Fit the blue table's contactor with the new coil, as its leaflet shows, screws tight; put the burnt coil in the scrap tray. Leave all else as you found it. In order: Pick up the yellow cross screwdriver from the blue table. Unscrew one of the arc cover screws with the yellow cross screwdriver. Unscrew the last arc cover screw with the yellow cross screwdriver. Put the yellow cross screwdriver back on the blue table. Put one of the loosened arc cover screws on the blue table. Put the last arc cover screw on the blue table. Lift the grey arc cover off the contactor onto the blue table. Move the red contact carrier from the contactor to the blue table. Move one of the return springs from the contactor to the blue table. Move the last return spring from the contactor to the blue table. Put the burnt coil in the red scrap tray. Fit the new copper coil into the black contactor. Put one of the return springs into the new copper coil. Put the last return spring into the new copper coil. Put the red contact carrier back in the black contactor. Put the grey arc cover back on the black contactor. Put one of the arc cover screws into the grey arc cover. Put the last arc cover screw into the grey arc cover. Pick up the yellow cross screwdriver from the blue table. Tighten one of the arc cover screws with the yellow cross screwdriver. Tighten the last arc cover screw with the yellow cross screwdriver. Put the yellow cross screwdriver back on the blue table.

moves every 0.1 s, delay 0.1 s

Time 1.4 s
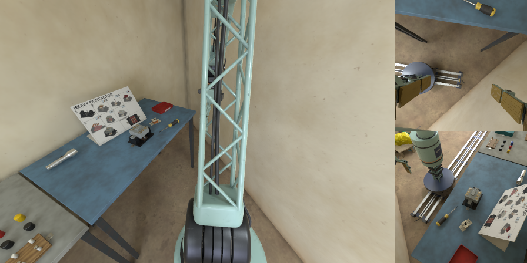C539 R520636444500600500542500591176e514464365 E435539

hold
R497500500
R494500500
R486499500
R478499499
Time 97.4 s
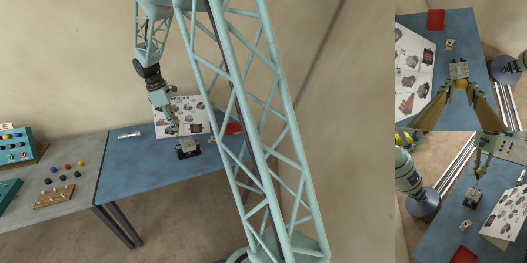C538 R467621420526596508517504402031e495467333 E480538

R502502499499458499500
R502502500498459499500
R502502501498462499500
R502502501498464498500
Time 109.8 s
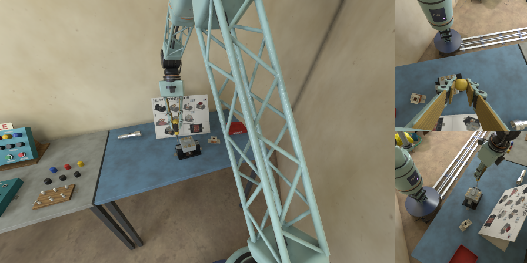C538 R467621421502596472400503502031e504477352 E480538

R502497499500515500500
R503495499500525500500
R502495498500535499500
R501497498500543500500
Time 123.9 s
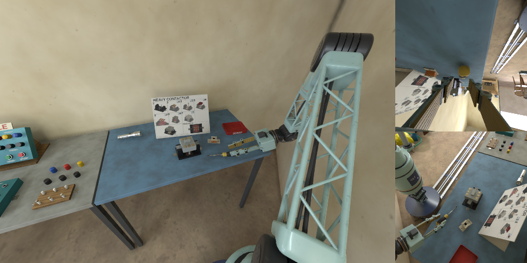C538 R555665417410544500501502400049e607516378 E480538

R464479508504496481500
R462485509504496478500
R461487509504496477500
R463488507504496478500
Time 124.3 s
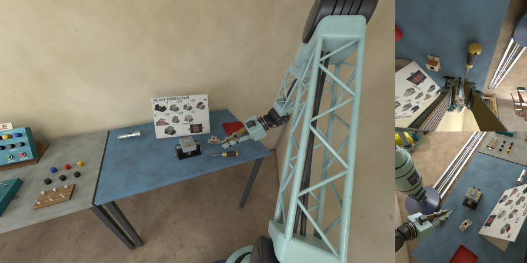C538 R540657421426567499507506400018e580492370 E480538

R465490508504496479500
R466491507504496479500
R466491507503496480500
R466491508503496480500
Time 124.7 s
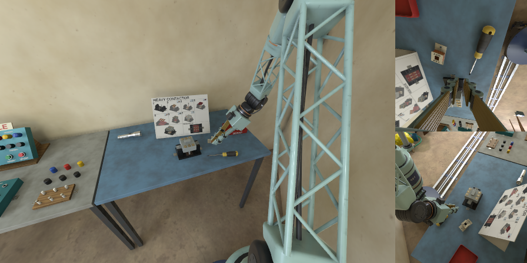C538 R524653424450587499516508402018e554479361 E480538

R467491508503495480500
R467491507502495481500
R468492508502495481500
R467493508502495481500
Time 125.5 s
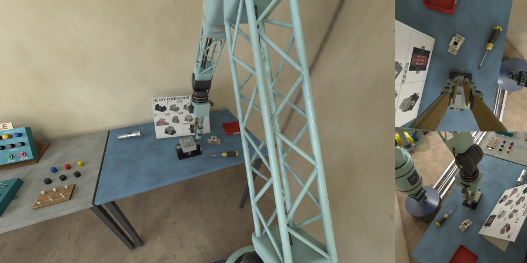C538 R498648431499600500531500405018e518476355 E480538

hold
R501499499500500500500
R500500500
hold
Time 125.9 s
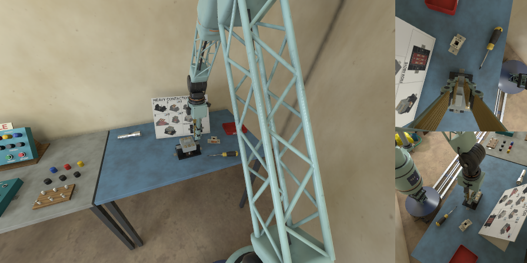C538 R498649431500600500531500405018e517476355 E480538

hold
hold
hold
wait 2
R500505500
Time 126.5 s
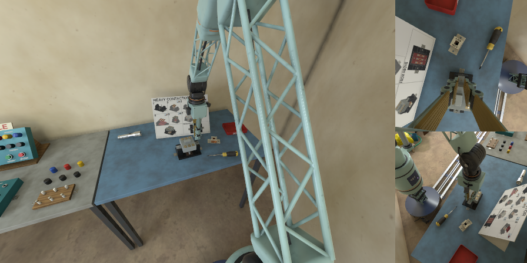C538 R498649431500600500531500405018e517476355 E480538

R500511500
R500519500
R500523499
R500519500
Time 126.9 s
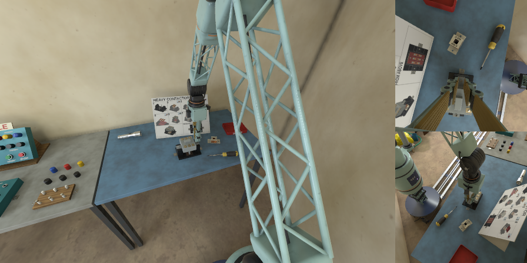C538 R498656431500600500531500405018e516480359 E480538

R500509500
R500503500
hold
hold
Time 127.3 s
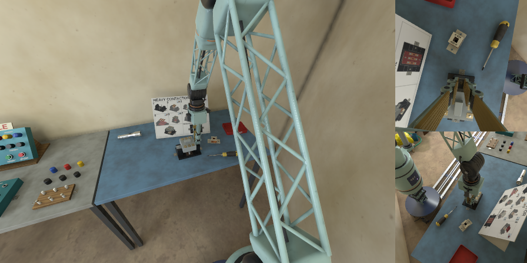C538 R498659431500600500531500405018e516481361 E480538

R500499500500500500482
hold
hold
hold
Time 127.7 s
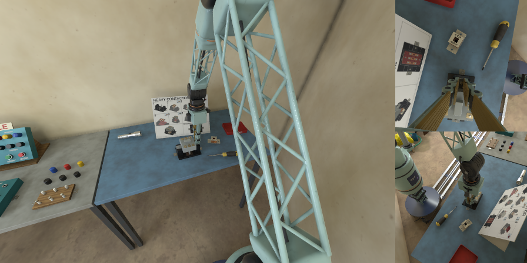C538 R498659431500600500531500405008e516481361 E480538

hold
hold
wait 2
R500495500
R500489499
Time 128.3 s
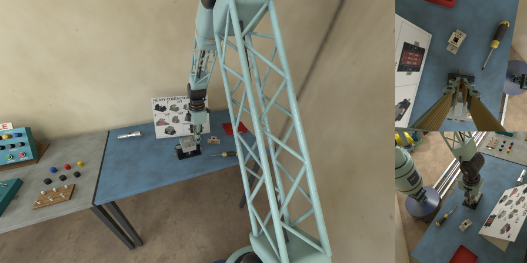C538 R498659431500600500531500405007e516481360 E480538

R501480498
R501475497
R503477491
R505484483
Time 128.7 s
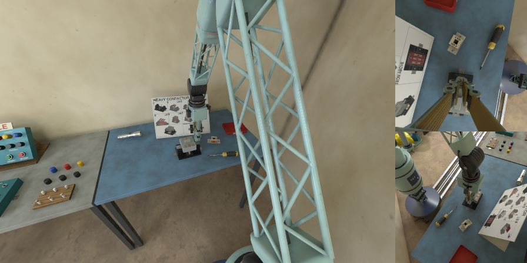C538 R498649430500600501531500405007e517475354 E480538

R508493474
R510501466
R511512463
R511519463
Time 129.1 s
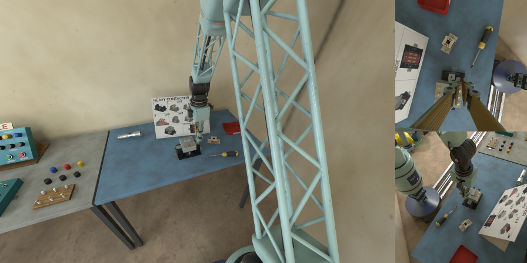C538 R502648417500600501531501405007e520469346 E480538

R509524471
R507527479
R504531488
R501532494
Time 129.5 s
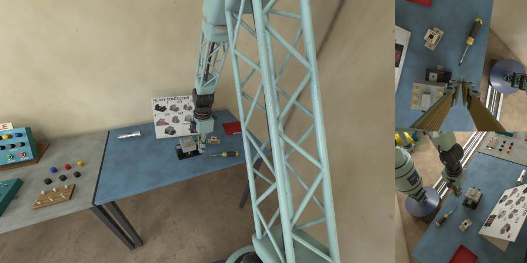C538 R505659406500600500531500405007e519473351 E480538

R500530498
R500524500
R500514500
R500507500
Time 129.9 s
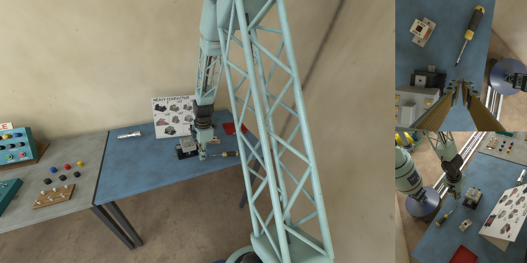C538 R506671405501600499531499405007e517479359 E480538

hold
hold
R500500500500500500510
R500500500500500500505
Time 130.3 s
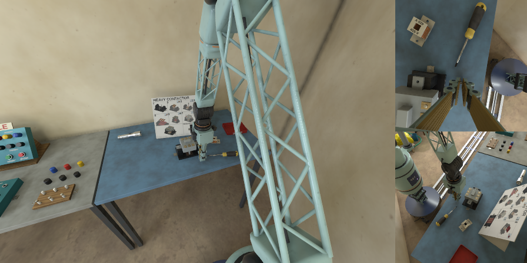C538 R506672405500600500531500405007e517479359 E480538

hold
hold
hold
hold
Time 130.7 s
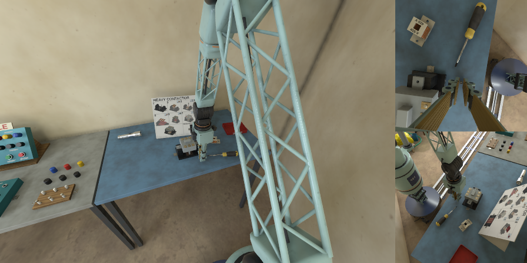C538 R506672405500600500531500405012e517479359 E480538

hold
hold
hold
hold
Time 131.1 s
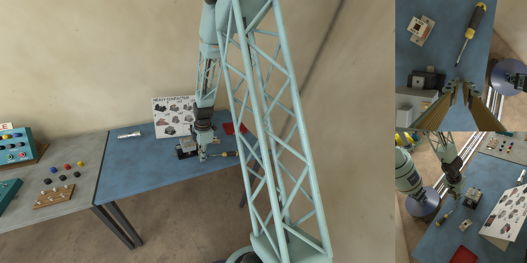C538 R506672405500600500531500405012e517479359 E480538

hold
hold
R500495500
R500489500
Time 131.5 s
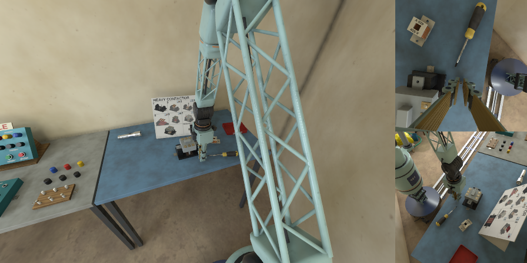C538 R506671405500600500531500405012e517479358 E480538

R500479500
R499472500
R496468501
R490468504500500500506
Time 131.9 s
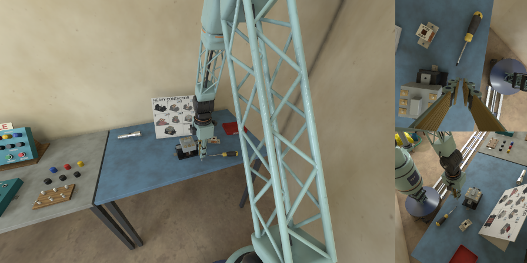C538 R505660405500600501531500405012e519472350 E480538

R481471509
R472474512
R461478517
R454481519
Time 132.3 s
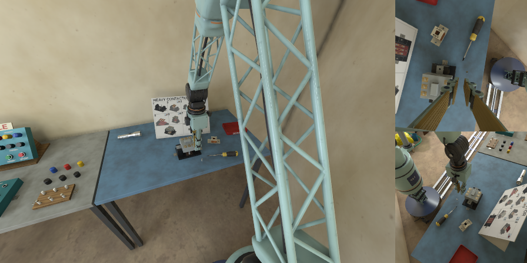C538 R493648410501600501531501405018e514468343 E480538

R451485520
R453489519
R460497516
R469507513
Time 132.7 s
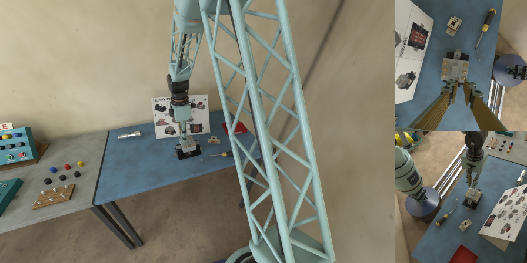C538 R474642418502600500531499405018e504472345 E480538

R480518509
R488526505
R495530502
R498530500
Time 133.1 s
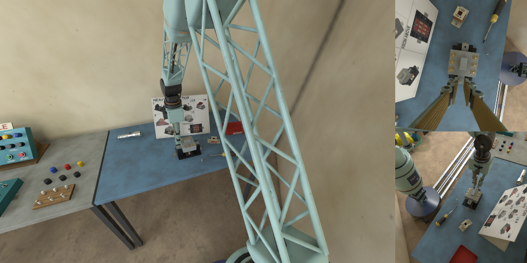C538 R468652421501600500531499405018e499478351 E480538

R500521500
R500511500
R501504499
hold
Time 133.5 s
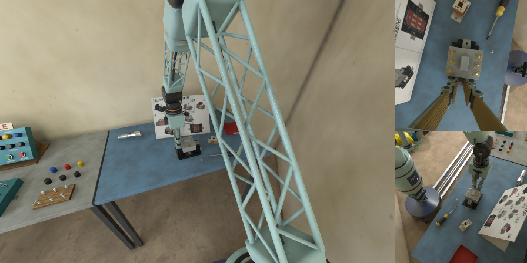C538 R468659421500600500531500405018e498481355 E480538

hold
R500500500500500500482
hold
hold
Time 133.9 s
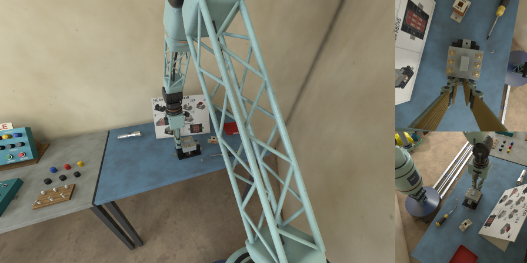C538 R468659421500600500531500405008e498481355 E480538

hold
hold
hold
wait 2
R500495500
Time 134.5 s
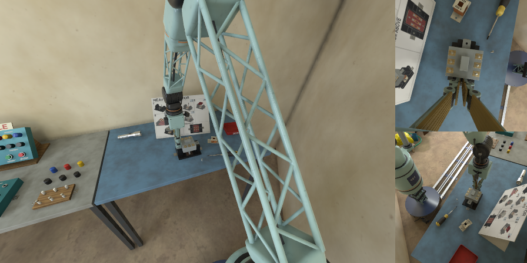C538 R468659421500600500531500405007e498481355 E480538

R500489500
R499481498
R498478495
R496482488
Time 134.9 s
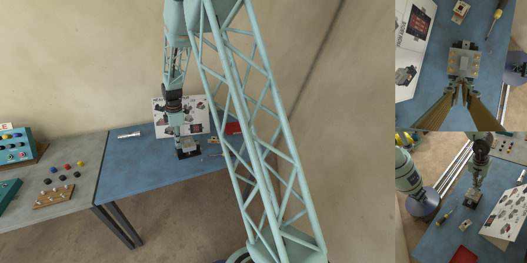C538 R467651420500600501531501405007e499477350 E480538

R494491482
R491503476
R490512471
R490521472
